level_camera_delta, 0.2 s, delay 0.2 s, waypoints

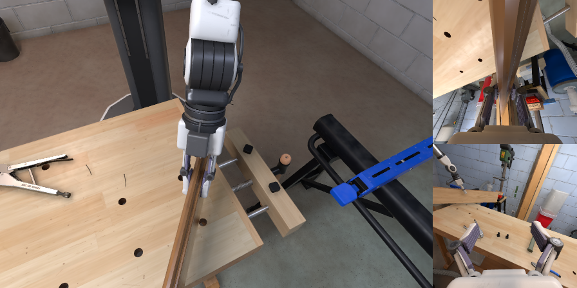R -773 238 431, 69 7 -72, -69 -25 -68, 96. L -15 428 219, -8 91 -41, 98 1 -17, 20. Camera 1388, 4 80 59, 100 -5 0

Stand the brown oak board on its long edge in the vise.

R498500501500500500500 L570500520500465500480
